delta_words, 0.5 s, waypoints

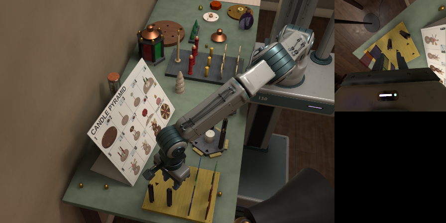R 10 977 541, 0 100 1, -72 0 69, 35. Base. Camera 1145, 0 76 65, 100 0 0

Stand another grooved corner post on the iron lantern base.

R left 8 down 70 near 9 tipaway 0
